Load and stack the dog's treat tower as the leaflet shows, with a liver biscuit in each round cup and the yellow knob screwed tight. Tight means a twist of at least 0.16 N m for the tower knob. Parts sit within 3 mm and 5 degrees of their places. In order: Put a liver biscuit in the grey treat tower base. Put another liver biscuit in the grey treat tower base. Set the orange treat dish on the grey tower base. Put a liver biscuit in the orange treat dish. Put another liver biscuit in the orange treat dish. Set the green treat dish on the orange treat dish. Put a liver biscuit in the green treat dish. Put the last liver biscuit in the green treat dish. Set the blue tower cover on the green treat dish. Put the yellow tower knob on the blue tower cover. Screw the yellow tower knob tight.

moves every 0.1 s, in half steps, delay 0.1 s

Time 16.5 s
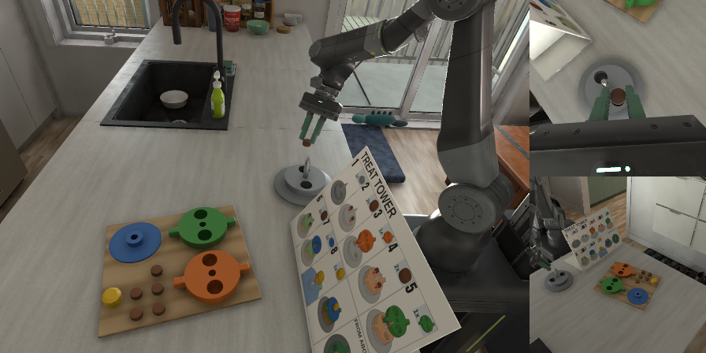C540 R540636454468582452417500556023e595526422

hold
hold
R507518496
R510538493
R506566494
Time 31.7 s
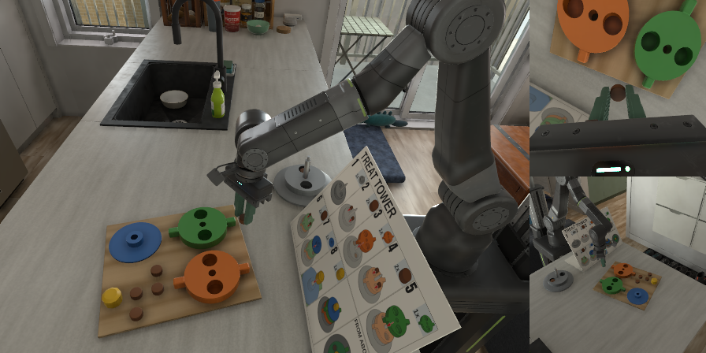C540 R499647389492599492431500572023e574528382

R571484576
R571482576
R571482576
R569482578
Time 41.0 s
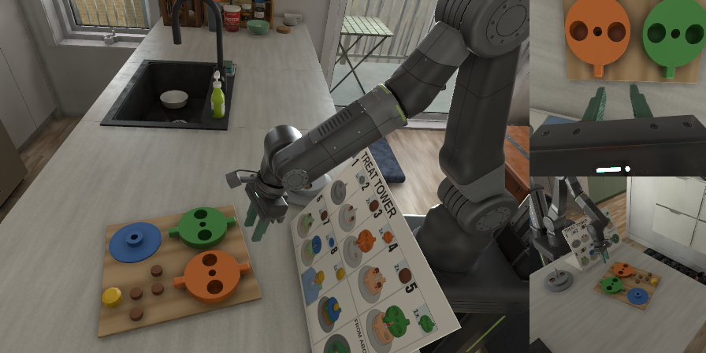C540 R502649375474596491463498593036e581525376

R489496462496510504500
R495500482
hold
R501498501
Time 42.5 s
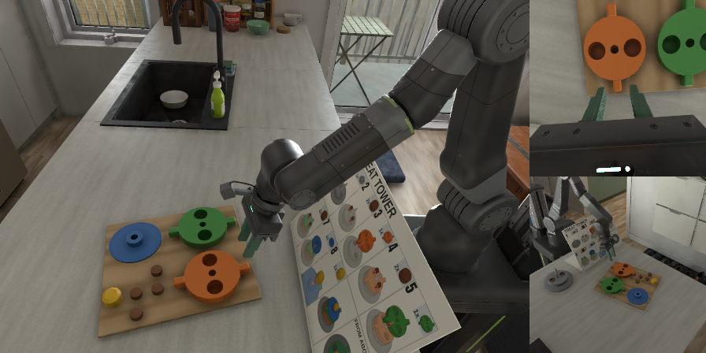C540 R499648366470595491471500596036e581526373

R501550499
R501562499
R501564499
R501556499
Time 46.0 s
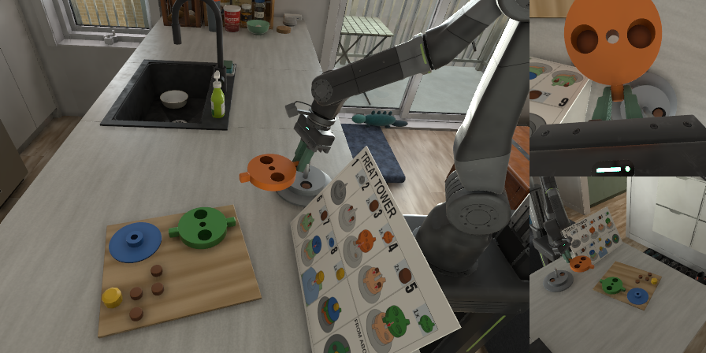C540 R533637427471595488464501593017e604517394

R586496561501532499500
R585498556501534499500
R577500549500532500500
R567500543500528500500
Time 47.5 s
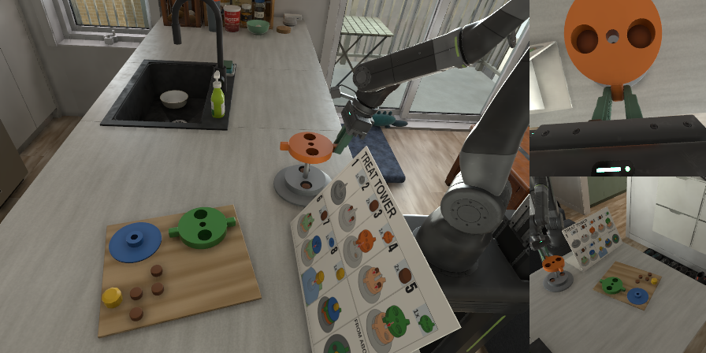C540 R560636446470595500500500600017e618515393

hold
hold
R501514499
R501530499
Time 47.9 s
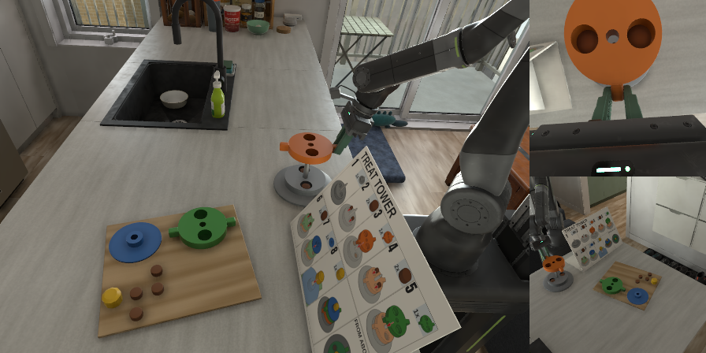C540 R560636446469595500500500600017e618515393

R501536499
R501532499
R501524499
R500516497
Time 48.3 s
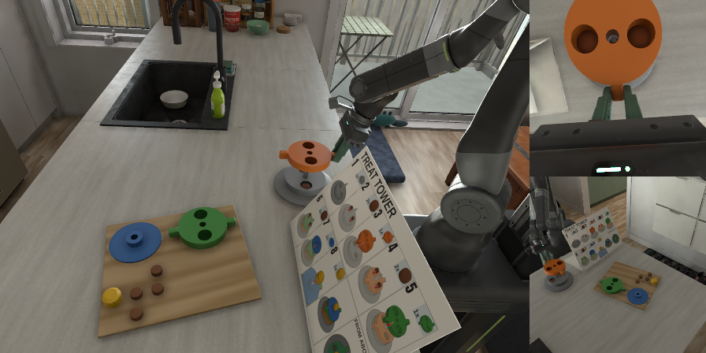C540 R560644446470595500500500600017e613516397

R500508497
hold
hold
hold
R501512499
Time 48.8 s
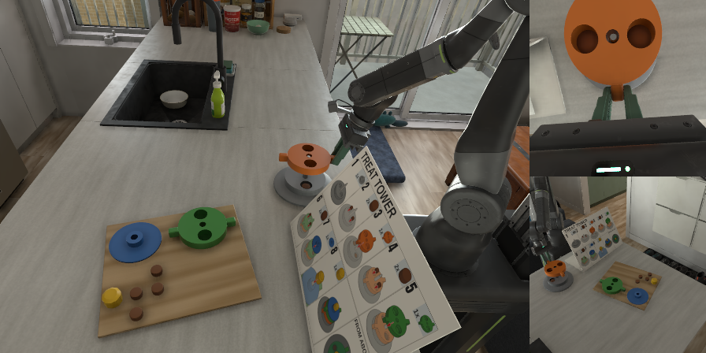C540 R560646446469595500500500600017e611516398

R501526499
R501538499
R501542499
R501542499
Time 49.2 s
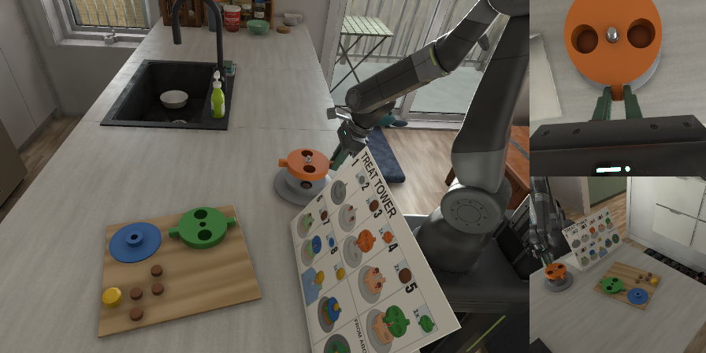C540 R560652446469595500500500600017e607517402

R501540499
R500530497
R500520497
R501508499
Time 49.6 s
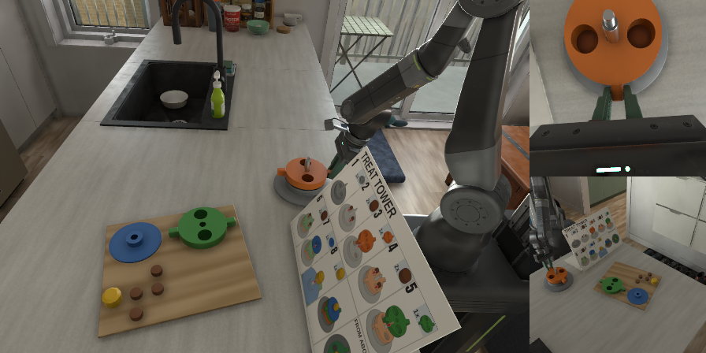C540 R560660446469595500500500600017e600520409

R501502499500500500512
hold
hold
hold
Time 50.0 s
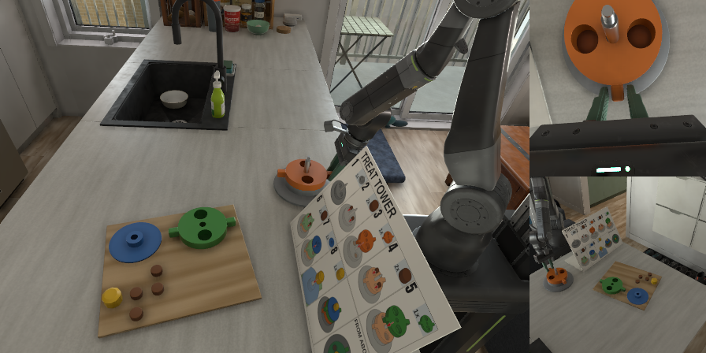C540 R560661446470595500500500600029e598521410

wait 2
R500480500
R499456499
R490428490499496501500
R474414481500492503500
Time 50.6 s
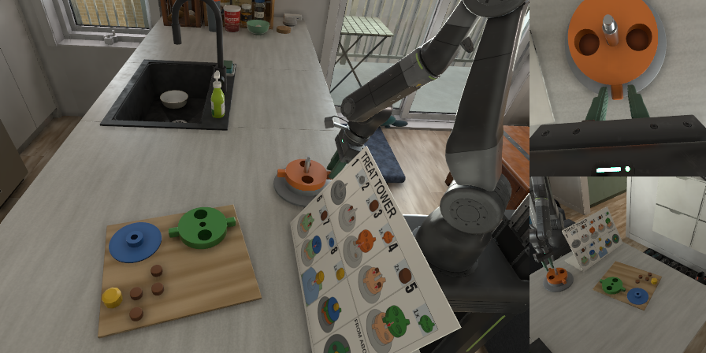C540 R560656446469595500500500600029e602519406

R447424466500488503500
R424446452499482504500
R410470444497478506500
R405486440497476506500
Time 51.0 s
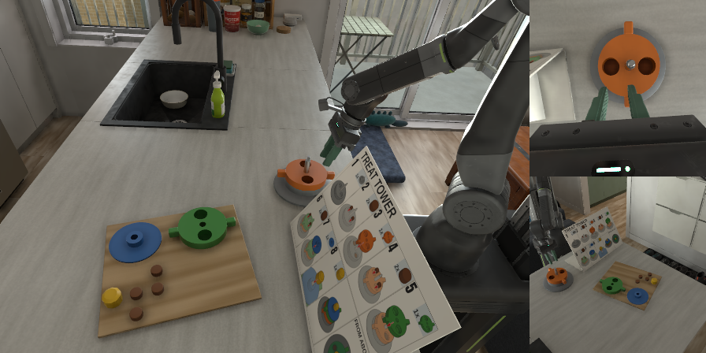C540 R550641439467595497491500600029e611516396

R404494435497478506500
R405496431496480507500
R410498430496482507500
R411500428496482507509
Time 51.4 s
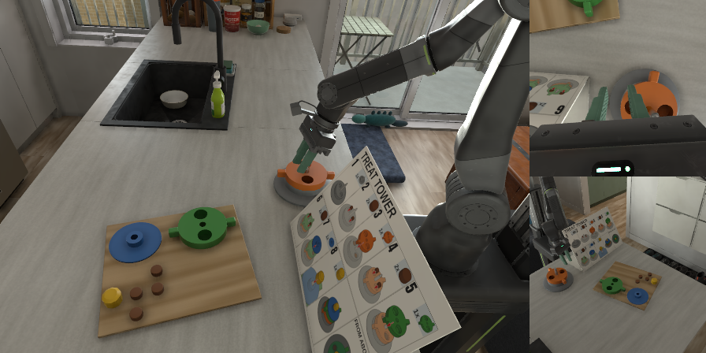C540 R529638426465593490475501597029e604517394

R412504427496484507500
R414504425496486507500
R416506422499488507500
R418508421499488507500
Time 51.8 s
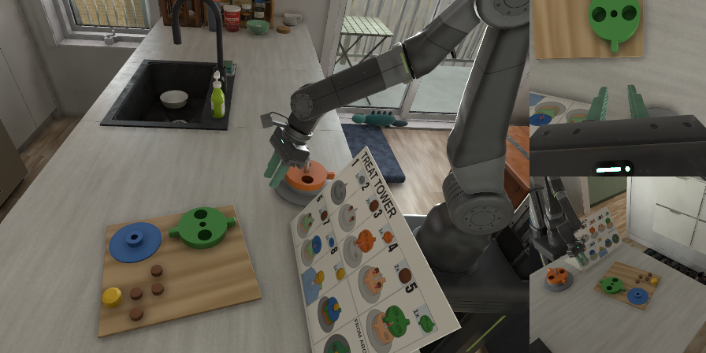C540 R510639410463591483464502593033e593520392

R419510419496490507500
R421510421496492507500
R422512419496492507500
R425512417496494507500
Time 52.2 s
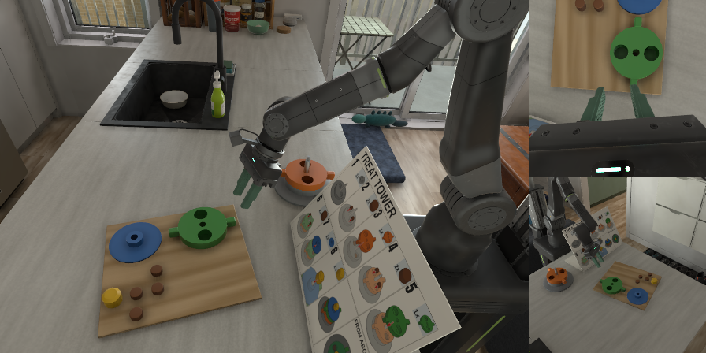C540 R493641393460589479457502590038e582524387

R426514415499496507500
R426514415499496507500
R426516415496496507500
R429516415496496507500
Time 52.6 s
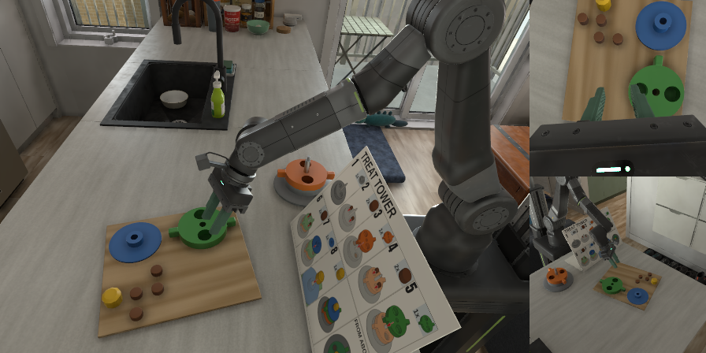C540 R476643375457587477453501588038e571530380

R429516415496496507500
R429516415497496506500
R429516418499496507500
R431516416497498509500
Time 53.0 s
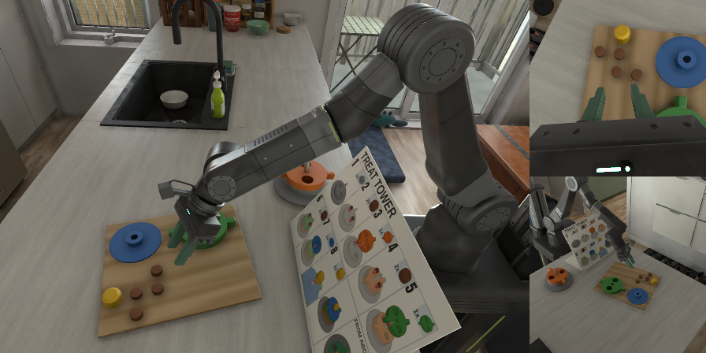C540 R460647356455585473451501587038e560539371

R436514425496498507500
R446512435497498506500
R461510454499498504500
R475506471
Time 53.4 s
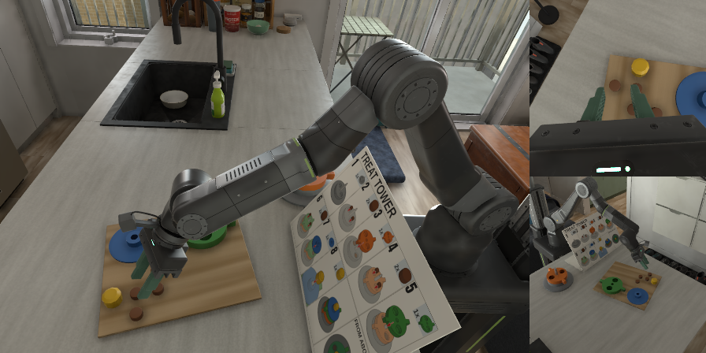C540 R446650340452583471449500586038e552548363

R488500489
hold
hold
hold
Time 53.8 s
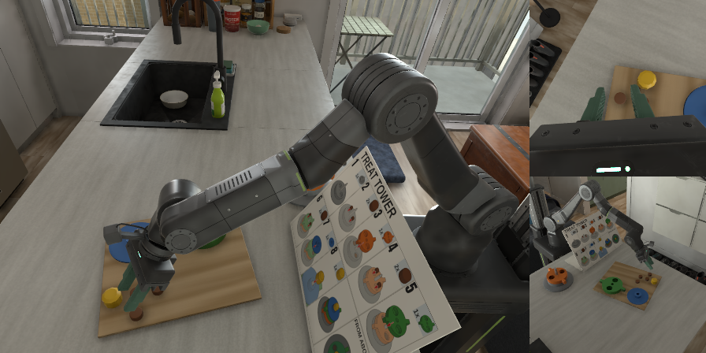C540 R443651335451582471449500586038e549551361

hold
hold
R503498503
R503498506
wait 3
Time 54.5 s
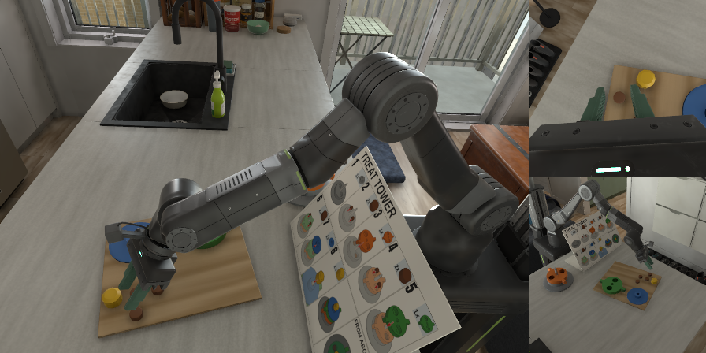C540 R443651336451582471449500586038e549551361

R503516500500496500500
R503534500500492500500
R501552501499492501500
R503560503499492501500
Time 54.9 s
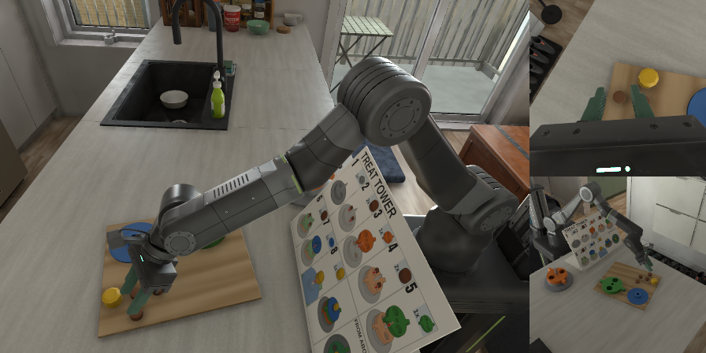C540 R443656336452582469445500584038e548553361

R503550503500494500500
R503532503
R504514501
hold
